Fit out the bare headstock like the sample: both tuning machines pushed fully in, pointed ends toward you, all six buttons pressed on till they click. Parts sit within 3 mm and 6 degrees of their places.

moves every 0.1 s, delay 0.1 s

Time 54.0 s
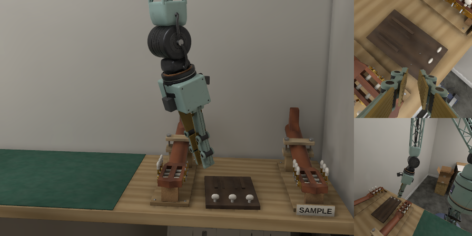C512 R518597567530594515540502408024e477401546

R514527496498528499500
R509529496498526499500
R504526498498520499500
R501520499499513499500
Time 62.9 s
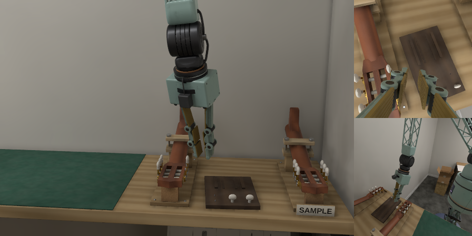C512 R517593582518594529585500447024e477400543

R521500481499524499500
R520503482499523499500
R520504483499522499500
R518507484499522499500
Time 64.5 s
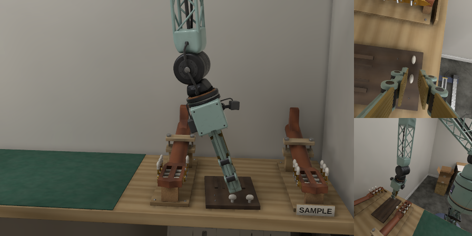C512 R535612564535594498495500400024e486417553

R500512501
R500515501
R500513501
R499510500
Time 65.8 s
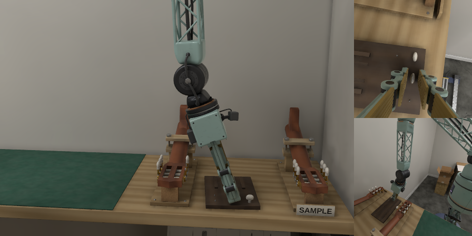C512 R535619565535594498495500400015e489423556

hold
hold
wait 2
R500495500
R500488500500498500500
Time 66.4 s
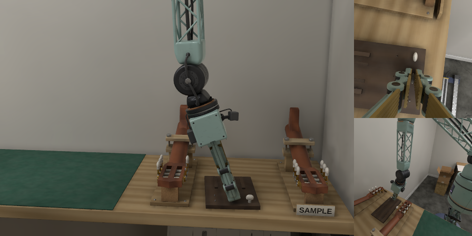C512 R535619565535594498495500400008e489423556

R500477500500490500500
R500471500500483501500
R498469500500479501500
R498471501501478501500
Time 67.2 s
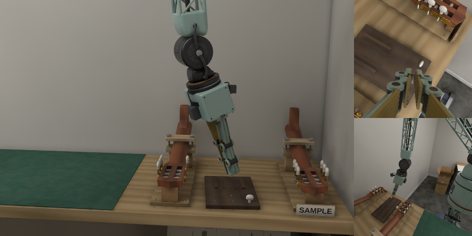C512 R533600566532594513538499408008e482405543

R487483508501481501500
R482487511501480501500
R479490513500478501500
R476494515501477501500
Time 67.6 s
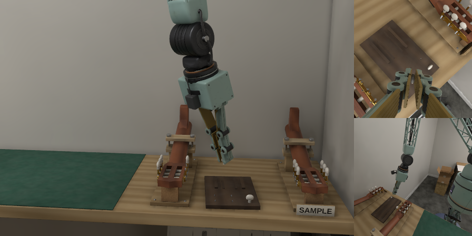C512 R528592569527594521563499422008e479399538

R473496516501475501500
R471500517501474501500
R469502519501472501500
R468502519501471502500
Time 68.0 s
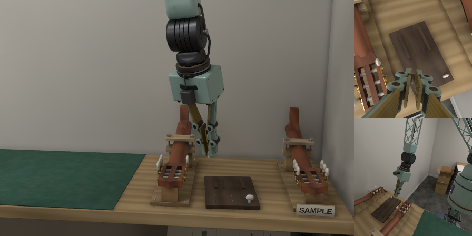C512 R518590576519594529586498448008e476396538

R469506518501473502500
R473511516501476502500
R482517511501484501500
R491518505
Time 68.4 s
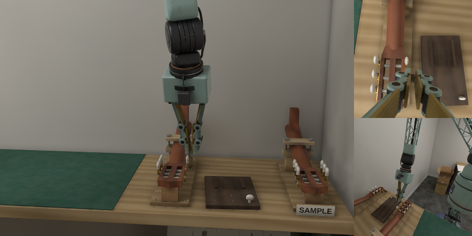C512 R506592583506594533599499484008e476398542

R497513501
R500506500
hold
hold
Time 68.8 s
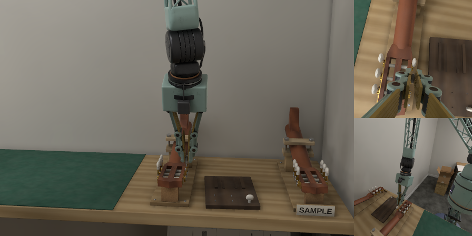C512 R504597585504594534599500490008e479402544

R500502502
R500503502
R500504502
R500504501
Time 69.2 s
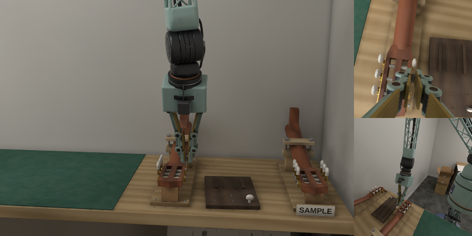C512 R504598585504594534599500490008e480403544

R500504500
R500504500
hold
hold
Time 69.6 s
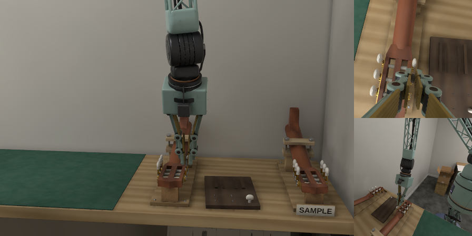C512 R504599585504594534599500490008e480404545

hold
R499504500
R499508501
R499510501
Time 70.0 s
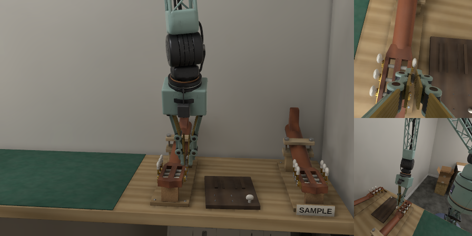C512 R504600585504594534599500490008e481405545

R500511502
hold
R499509502
R499505501
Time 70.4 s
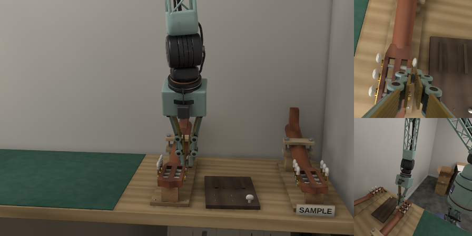C512 R504600585504594535599499490008e481405545

R499500500
R499498500
R499497500
hold
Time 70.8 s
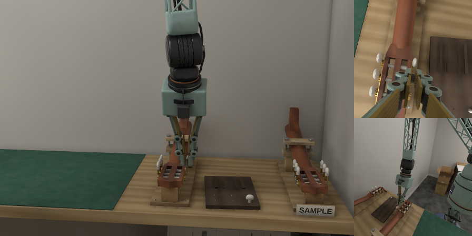C512 R504600585504594534599500490008e481405545

hold
R500498500501500500516
hold
hold
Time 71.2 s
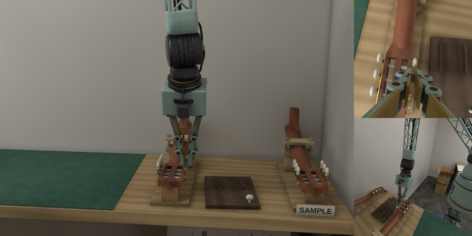C512 R504600585504594534599500490008e481405545

hold
hold
hold
hold
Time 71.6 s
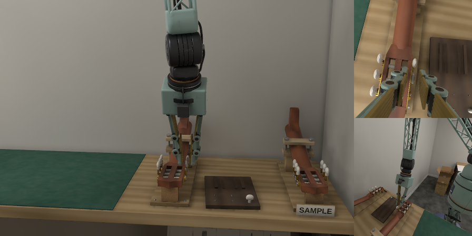C512 R504599585504594535599500490024e480404545

hold
R502493498
R507486496500503500500
R517484492500511500500
R527489488500520500500
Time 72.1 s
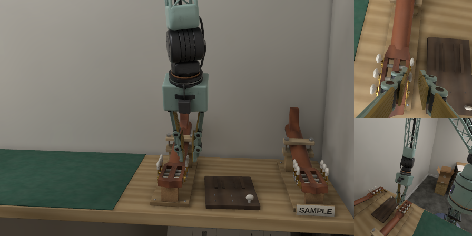C512 R507595583506594535599499483024e479401542

R533494485500526500500
R534497484500529500500
R534499484499529500500
R534500484499529499500
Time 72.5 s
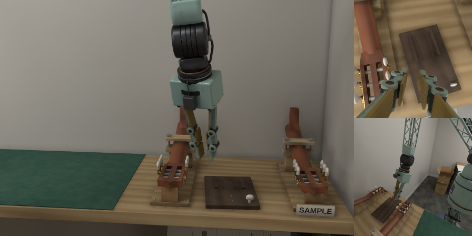C512 R519593578517594531587501451024e479400539

R532500485499527499500
R530499487499525499500
R528500489499522499500
R524502490499520498500
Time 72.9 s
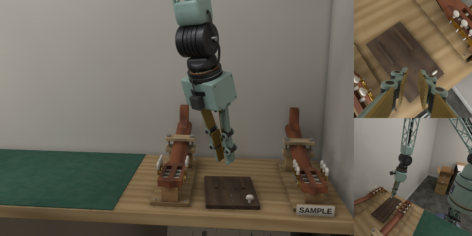C512 R531593572526594523563501423024e480401538

R521504491499518498500
R519505491499517499500
R518507492499516499500
R516512493499516499500
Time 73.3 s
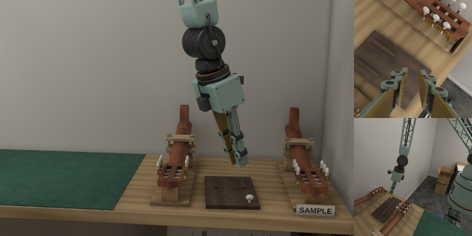C512 R540595568531594515542501409024e482403539

R513516493499516499500
R512516493499517498500
R510519495499518498500
R507525496500520499500
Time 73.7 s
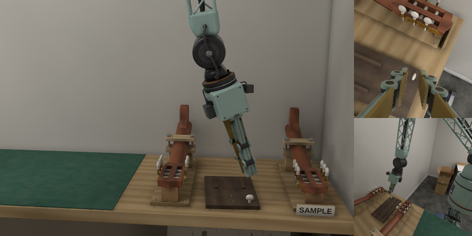C512 R546601565534594507519500402024e485408542

R505526497500519499500
R502521498499513499500
R500513500499507499500
hold
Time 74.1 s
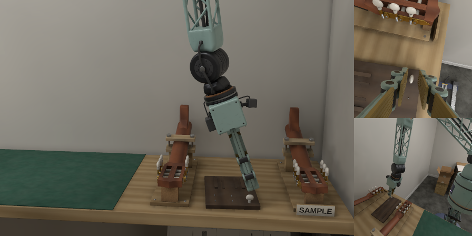C512 R547611564535594498496500400024e489419549

hold
R500499500
hold
R500503500
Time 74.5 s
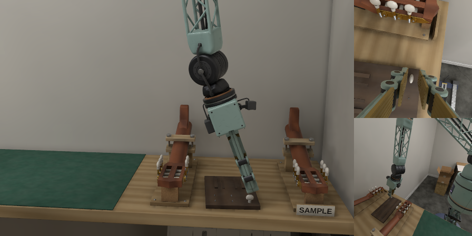C512 R547611564536593498495500400024e489419550

R500509501
R500513502
R500515501
R499512500
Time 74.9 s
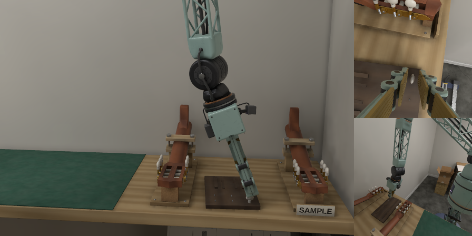C512 R547615564535594498495500400024e491422551

R500510500
R500506501
R500503500
hold
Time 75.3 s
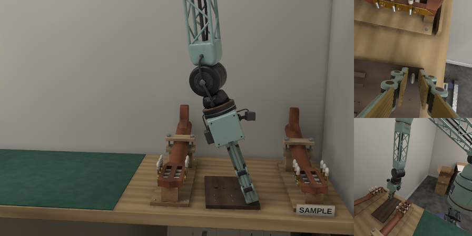C512 R547619564536593498496500400024e492425552

hold
hold
R500500500500500500476
hold
hold
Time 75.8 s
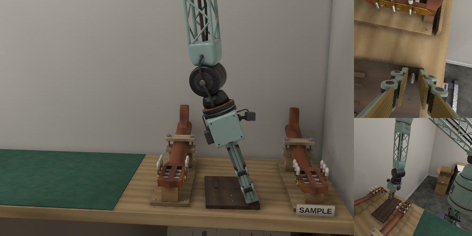C512 R547619564536593498495500400021e492425552

hold
hold
hold
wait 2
R500495500
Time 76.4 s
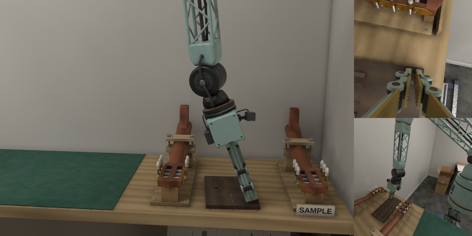C512 R547619564536593498496500400008e492425552

R500489500500499500500
R500480500500494500500
R500474500500488500500
R499471500500483501500
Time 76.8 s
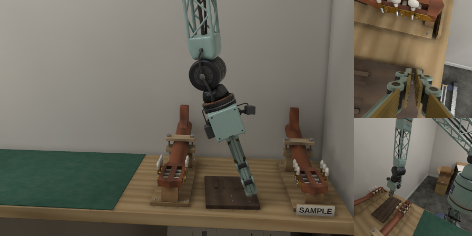C512 R547613564536593500501500400008e491422550

R498472501500482501500
R497474501501481501500
R495477502501483500500
R492480502501484501500
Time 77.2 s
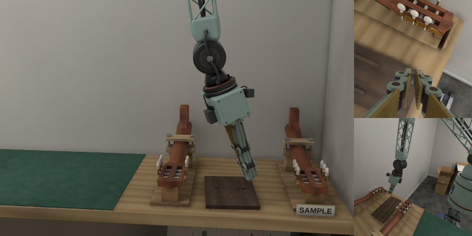C512 R546602565535593509526499404008e487411543

R490481503500485501500
R490483503500486501500
R488486504500485500500
R483490505500484501500
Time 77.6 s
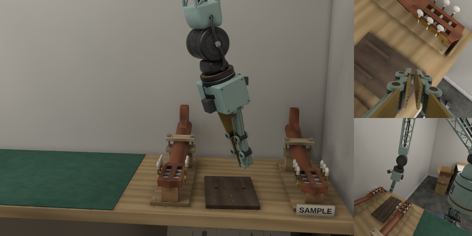C512 R542594566532593516547499412008e483403537

R479492506501483501500
R476492506501482501500
R470496507501479501500
R465499510501475501500
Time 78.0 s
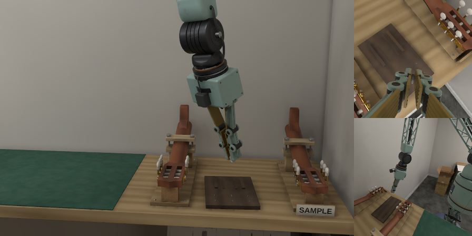C512 R533590568527593523567499426008e480399534

R460501511500472501500
R457501511501470501500
R456502511501469501500
R457503510501470502500
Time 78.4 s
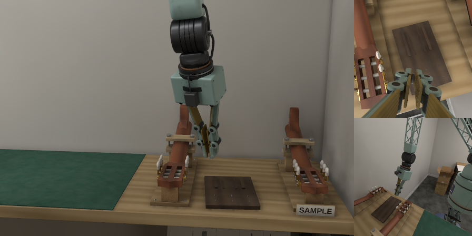C512 R515590573515593532593498463008e478396534

R463507509501475502500
R472513507501482502500
R483517504501490502500
R492517502
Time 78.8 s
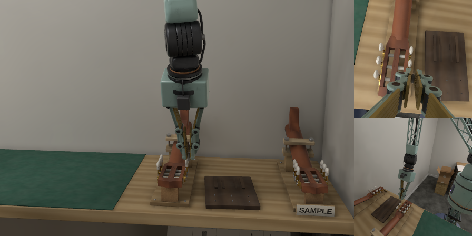C512 R504593576505593535599499488008e479398536

R498512501500499501500
hold
hold
hold
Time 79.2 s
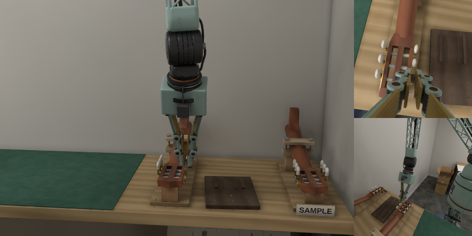C512 R503597576503593535600500490008e482402537

R500501500
R500503501
R500504501
R500504501
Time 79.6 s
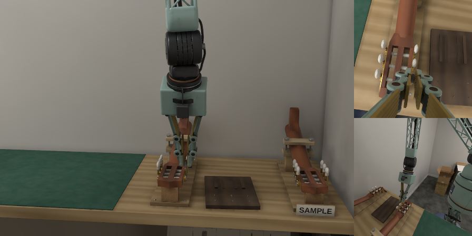C512 R503598576503593535599500490008e482402538

R500504500
R500504500
hold
hold
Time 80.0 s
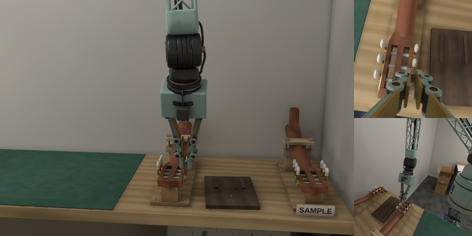C512 R503600576503593535599500490008e483404538

hold
R500504500
R500508501
R499510501
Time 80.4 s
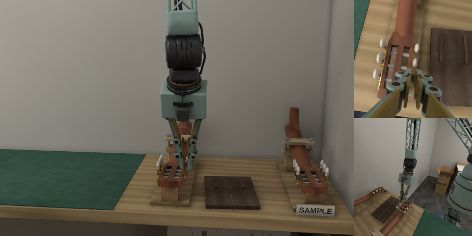C512 R503600576504593536599500490008e484405538

R499511502
hold
R499509501
R498505501
R498500500
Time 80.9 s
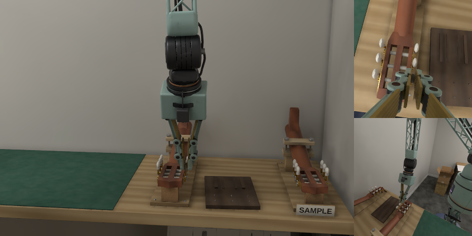C512 R503600576504593536599500490008e484405539

R499498500
R499497500
hold
R500498500
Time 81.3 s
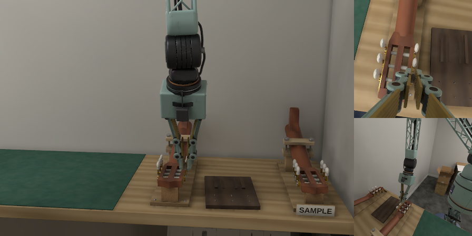C512 R503600576504594535600500490008e483404539

hold
hold
R500498500500500499516
hold
